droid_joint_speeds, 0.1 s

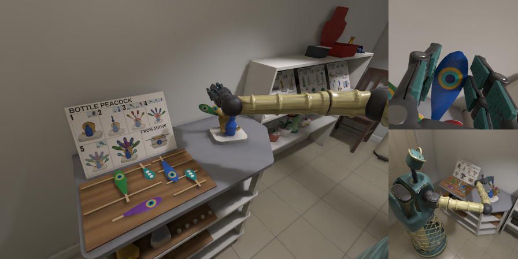R joints 79 56 87 106 -8 66 70, 934 -348 1053, 96 -26 -9, -19 -86 47, 43. Torso joints 677. Base. Camera 204 158 1376, 74 -40 -54, -45 -89 4

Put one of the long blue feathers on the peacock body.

[-0.02, 0.03, -0.01, -0.01, -0.03, -0.03, 0.03, 0.70, 0.000, 0.000, 0.000, 0.00]
